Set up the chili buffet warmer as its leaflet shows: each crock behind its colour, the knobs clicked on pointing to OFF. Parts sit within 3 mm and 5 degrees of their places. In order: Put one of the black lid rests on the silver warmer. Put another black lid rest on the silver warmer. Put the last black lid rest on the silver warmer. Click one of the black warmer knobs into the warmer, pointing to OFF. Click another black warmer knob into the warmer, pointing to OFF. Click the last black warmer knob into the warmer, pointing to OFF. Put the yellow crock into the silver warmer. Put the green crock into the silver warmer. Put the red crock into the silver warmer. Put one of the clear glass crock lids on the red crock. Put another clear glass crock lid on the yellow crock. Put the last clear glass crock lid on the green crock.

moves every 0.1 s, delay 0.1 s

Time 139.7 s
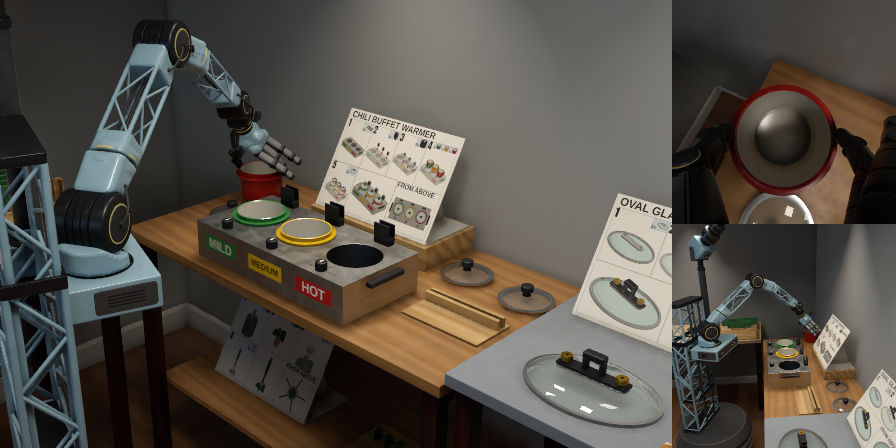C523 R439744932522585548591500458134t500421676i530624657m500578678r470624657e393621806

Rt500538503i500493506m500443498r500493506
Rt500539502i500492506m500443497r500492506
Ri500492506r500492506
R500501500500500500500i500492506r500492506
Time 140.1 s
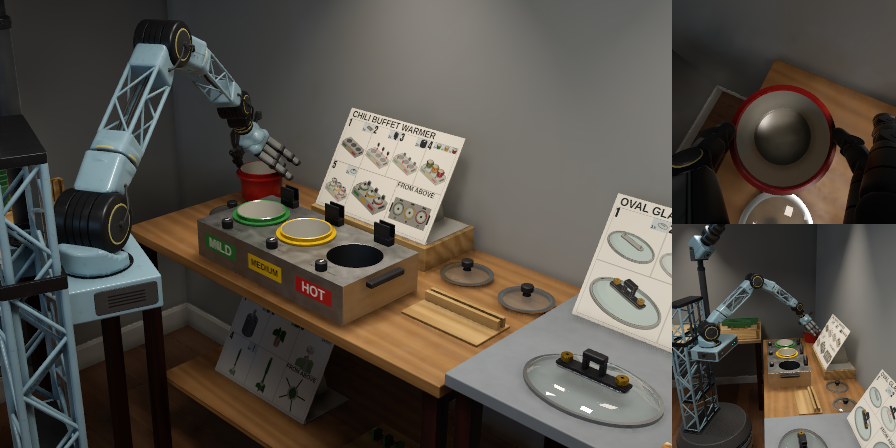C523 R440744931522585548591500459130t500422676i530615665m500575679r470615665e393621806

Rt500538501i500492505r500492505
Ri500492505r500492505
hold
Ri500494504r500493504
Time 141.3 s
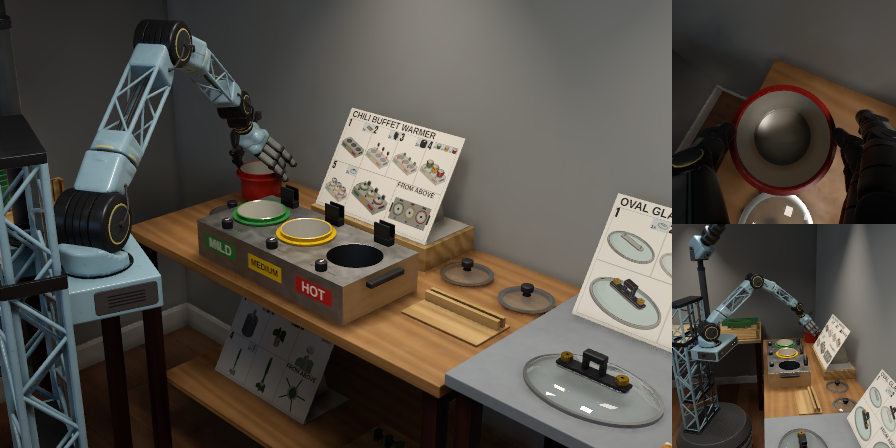C523 R440744931522585548591500459130t500423676i530600674m500576679r470595676e393621806

hold
hold
Ri500516490r500512494
Ri500518489r500518490
Ri500518489r500518490
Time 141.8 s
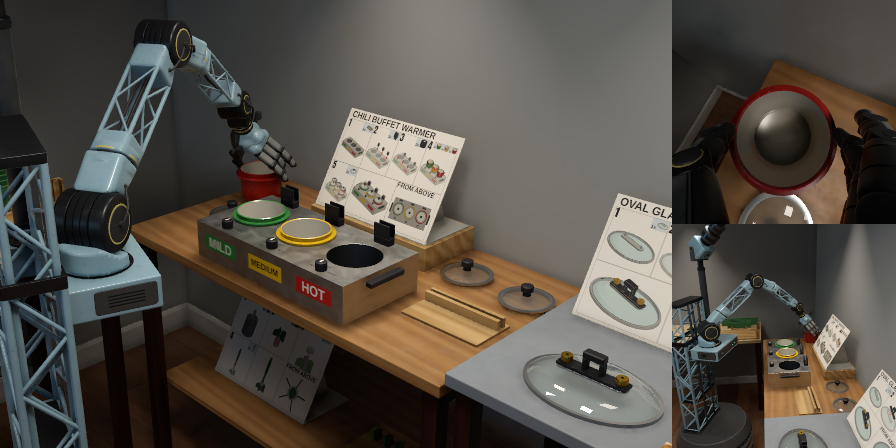C523 R439744931522585548591500459130t500423676i530604672m500576679r470600673e394621806

Ri500516488r500517488
Ri500512490r500513490
Rr500511492
Rr500506496
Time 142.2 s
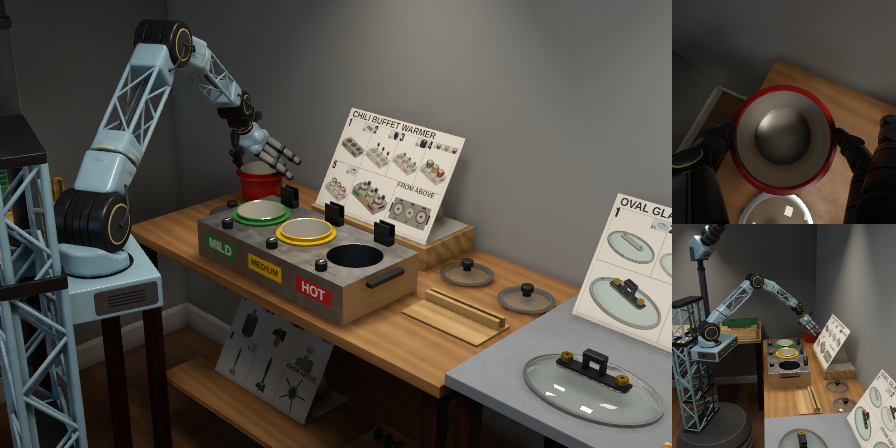C523 R440744931522585548591500459129t500423677i530623658m500576679r470620660e394621806

Rr500504497
hold
hold
R501493498
R502485496500501500500
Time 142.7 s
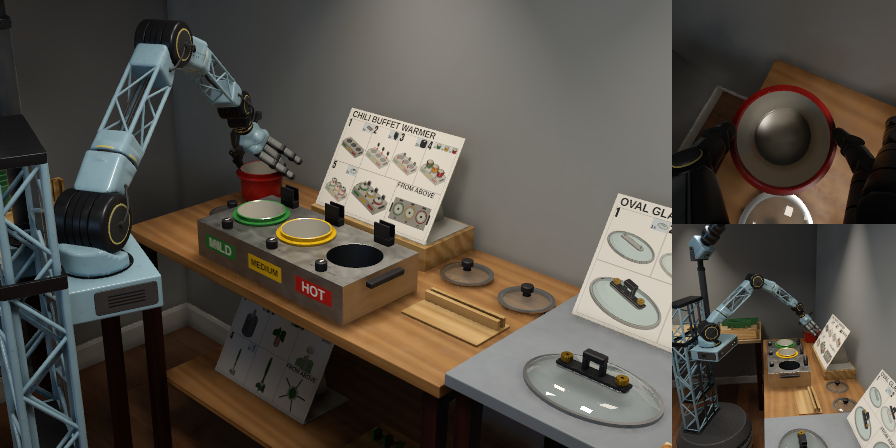C523 R440744931521585548591500459130t500422676i530626656m500576679r470626656e394621806

R505474487500502500500
R509466477500503500500
R514462464500505499500
R518464456500506499500
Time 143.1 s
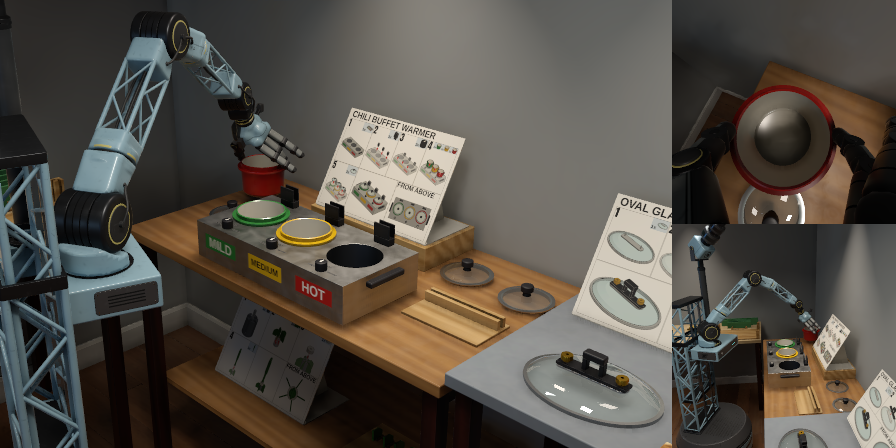C523 R442735925523585548590500456130t500422676i530626656m500576679r470626656e393615801

R519466452500506500500
R520467452500506500500
R521468452500506500500
R519468453499506500500
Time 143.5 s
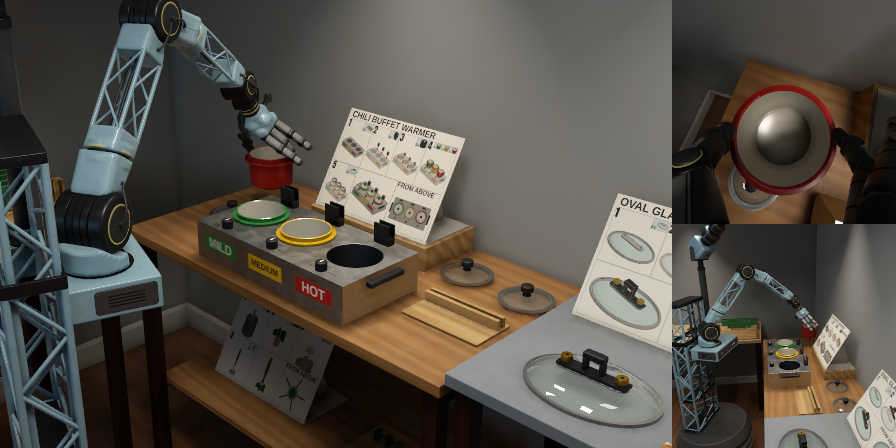C523 R450722906527584546586500449130t500422676i530626656m500576679r470626656e391602787

R520468452499506500500
R520468452499506500500
R519468452499505500500
R520468452499506500500
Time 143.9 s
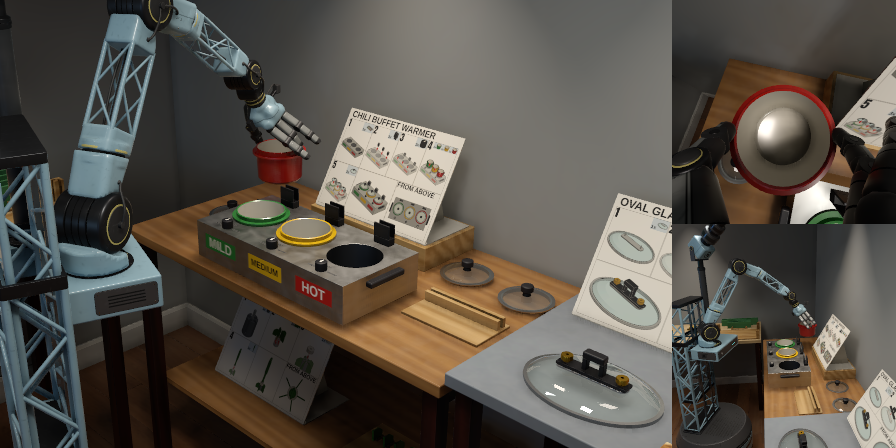C523 R458710887531585543581500442130t500422676i530626656m500576679r470626656e388592772

R520470452500506500500
R520472451500506500500
R521478449499506500500
R522486447499507500500
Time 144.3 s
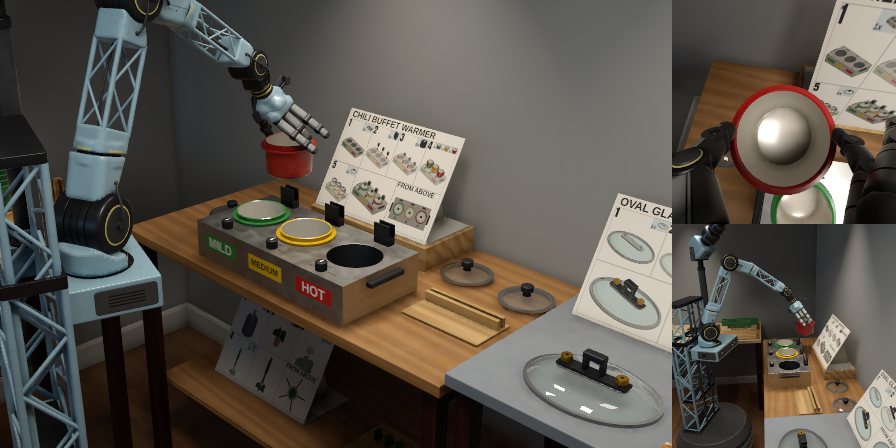C523 R466699868534584541576500436130t500422676i530626656m500576679r470626656e386584757

R523493446499507500500
R523496445500507500500
R523497445500507500500
R522498446500507500500
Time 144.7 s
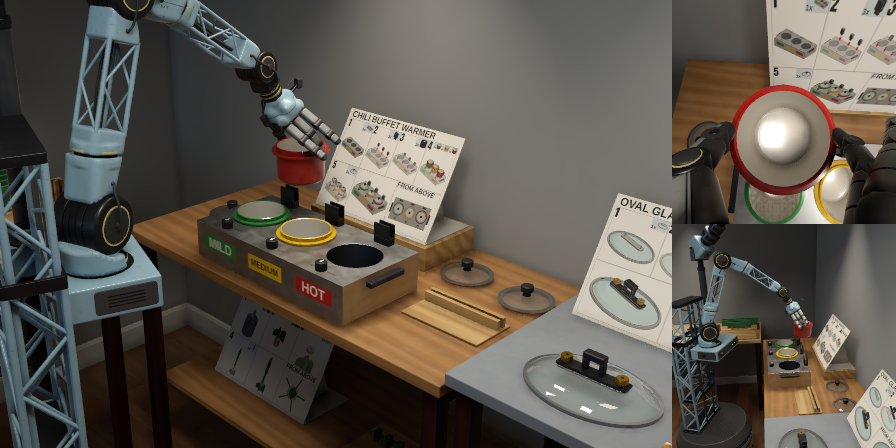C523 R476697846538585537570500428130t500422676i530626656m500576679r470626656e384580745

R522498446499507500500
R522498445499507500500
R522498445499507500500
R522498446500507500500
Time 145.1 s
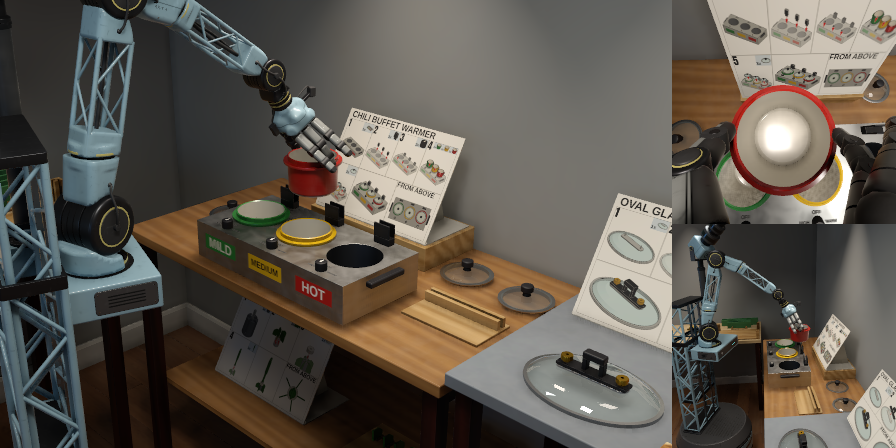C523 R485697824541585534563500422130t500422676i530626656m500576679r470626656e382578735

R523498446500507500500
R522498446499507500500
R522499446499507500500
R522500446499507500500
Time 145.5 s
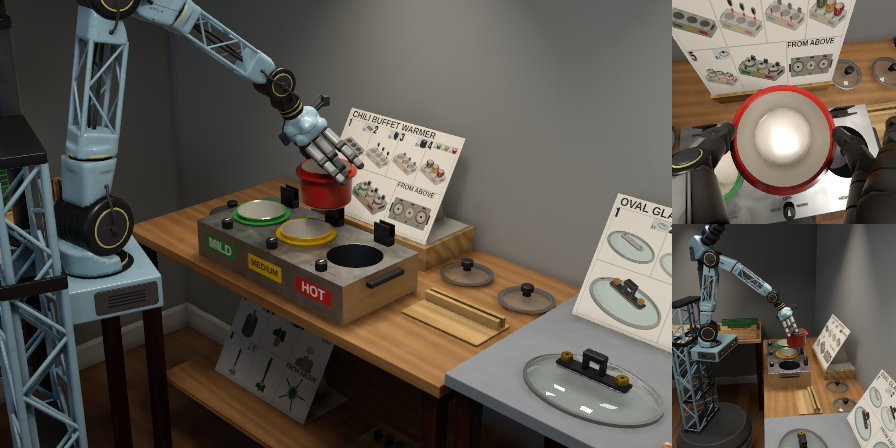C523 R494697802544585529555500417130t500422676i530626656m500576679r470626656e381577728

R523502445500507500500
R523505446500507500500
R522510447500507500500
R520514450499507500500
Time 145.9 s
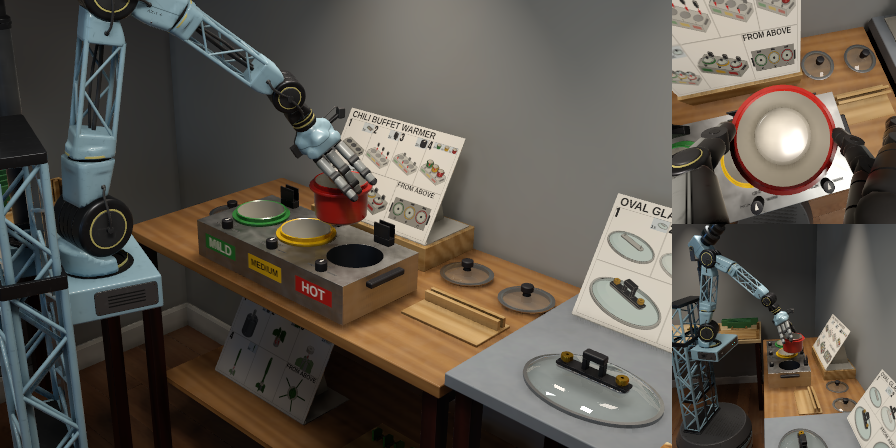C523 R504699780547585525547500412130t500422676i530626656m500576679r470626656e382576724

R517520458499506500500
R513524469499504499500
R507523481
R503517490500501500500
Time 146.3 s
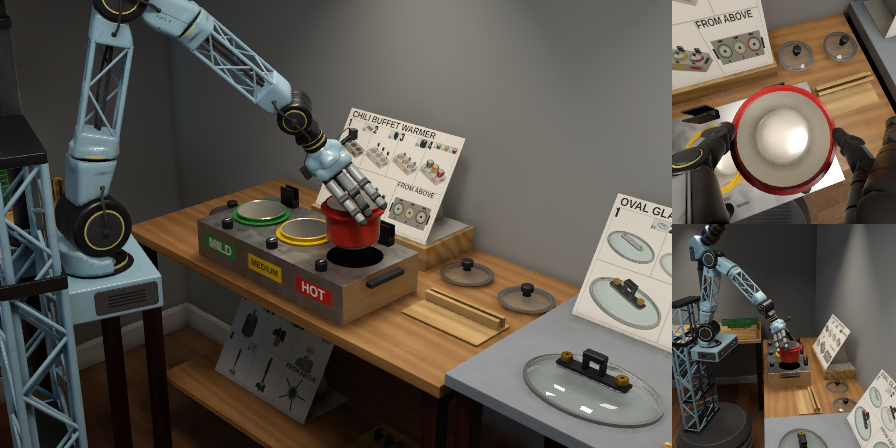C523 R511708764548585522541500409130t500422676i530626656m500576679r470626656e388577725

R500507496500501500500
hold
R499498500
hold
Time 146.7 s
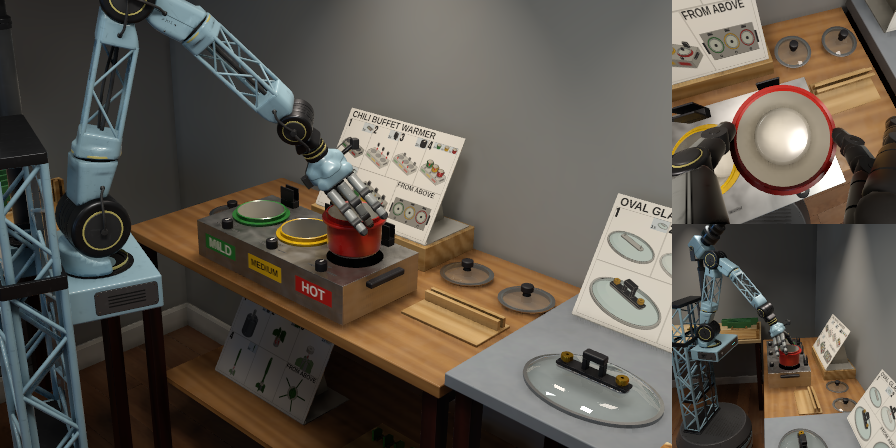C523 R511712763548585521540500408130t500422676i530626656m500576679r470626656e391578726

hold
R501505499
R502514499500500501500
R502526498
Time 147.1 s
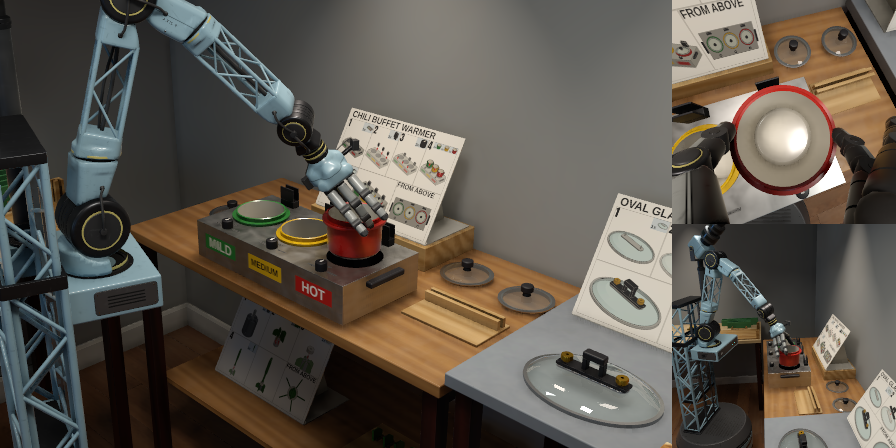C523 R511714762548585521540500408130t500422676i530626656m500576679r470626656e392578726

R501532499
R499534499
R499533499
R499528499
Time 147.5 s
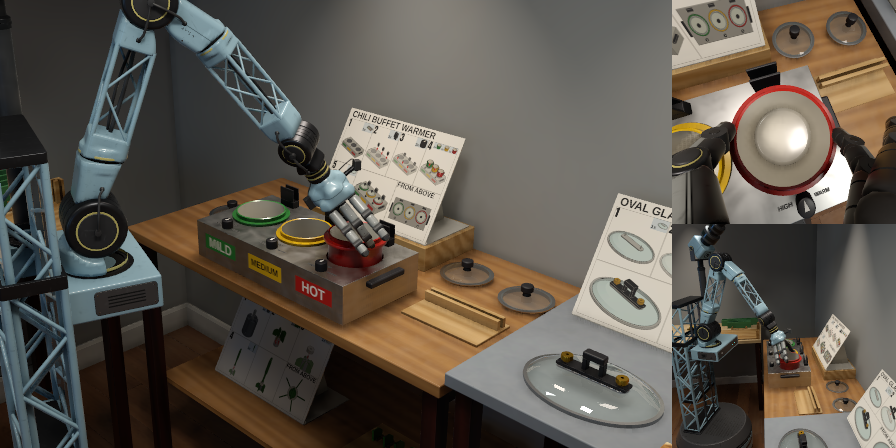C523 R512727762548585521540500408130t500422676i530626656m500576679r470626656e402581727

R499522499
R499515500
R499509500
R499503500
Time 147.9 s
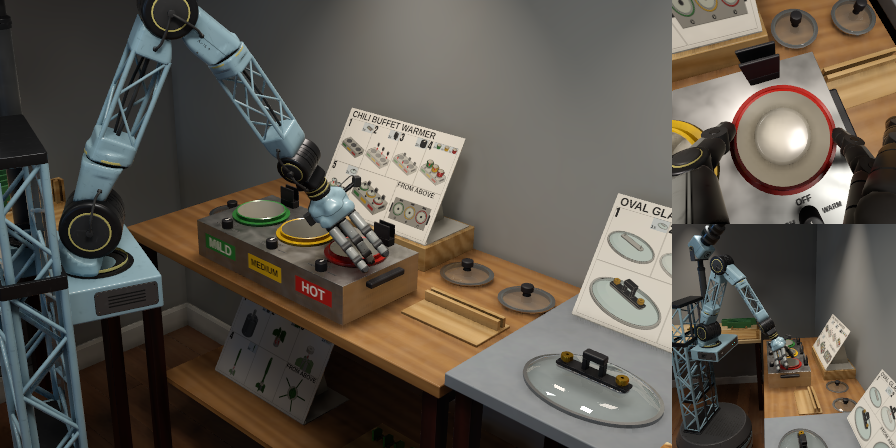C523 R512736762548585521540500408130t500422676i530626656m500576679r470626656e413584722

R499500499
hold
hold
R499498500
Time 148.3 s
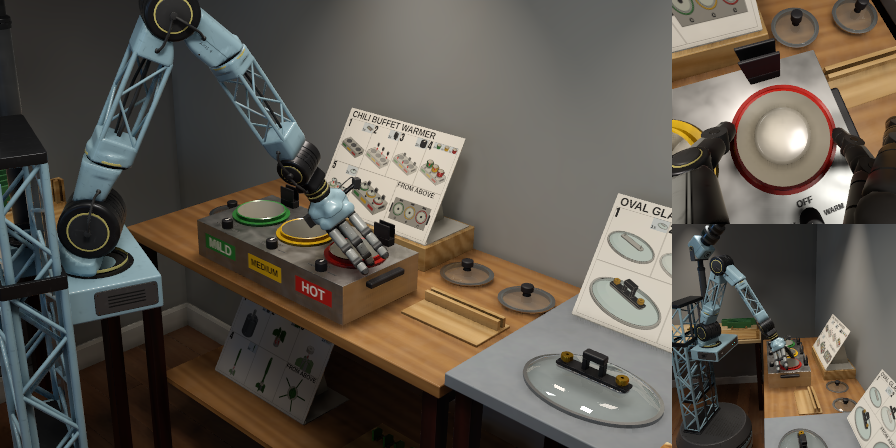C523 R512737762548585522540501408130t500422676i530626656m500576679r470626656e414585720

R499496500
hold
R498496499
R498499499
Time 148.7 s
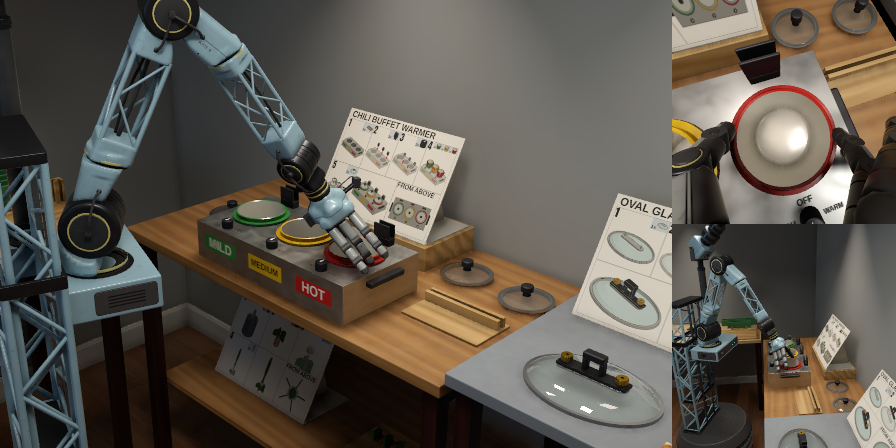C523 R512736762547585521540501408130t500422676i530626656m500576679r470626656e413585721

R499501500
hold
hold
R499500499
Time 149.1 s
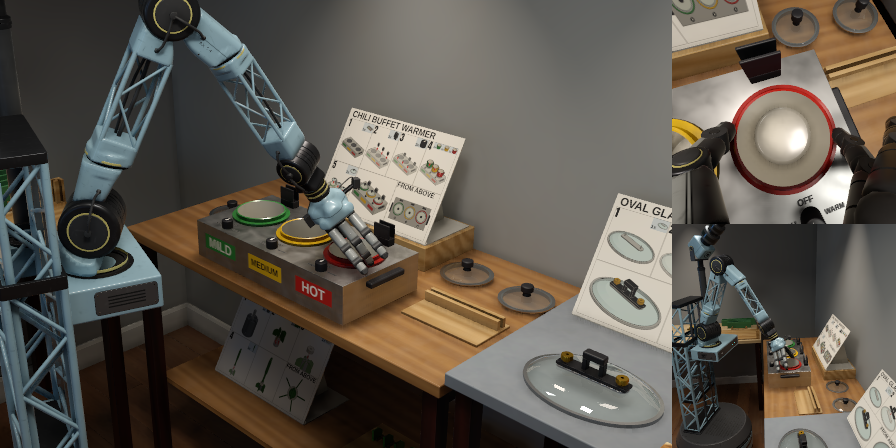C523 R512737762548585522540501408130t500422676i530626656m500576679r470626656e414585720

hold
hold
Rt500519502m500471502
R499499500t500499500m500499500
Rm500501500
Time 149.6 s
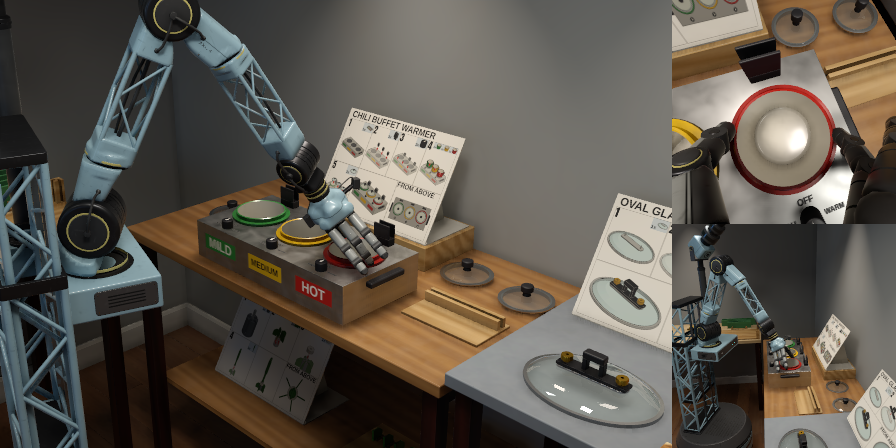C523 R512737762548585522540501408131t500422676i530626656m500576679r470626656e414585720

hold
R500499499t500500501m500500501
Rt500499500
Rt500495500m500504501
R500497500t500491500i500499501m500508500r500499500
R500493500t500491499r500499501
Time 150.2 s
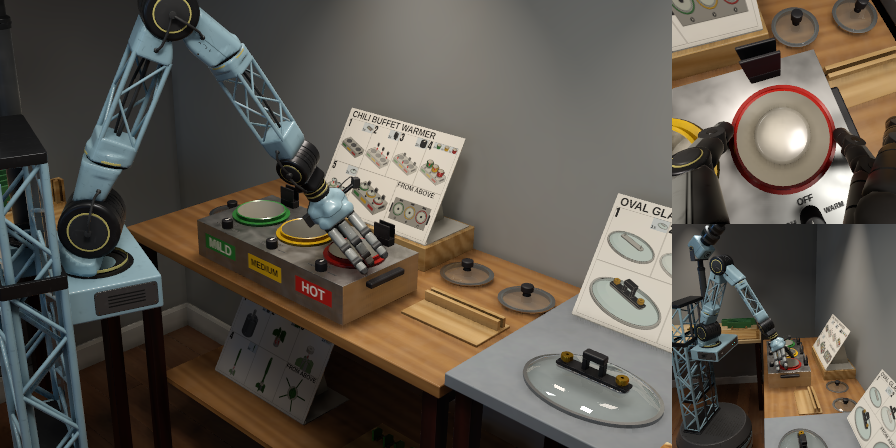C523 R512736762548585521540501408138t500418676i530626656m500580679r470626656e414585721

R500487500t500496500m500504499
R500483500m500500499
R499485500t500501500
hold
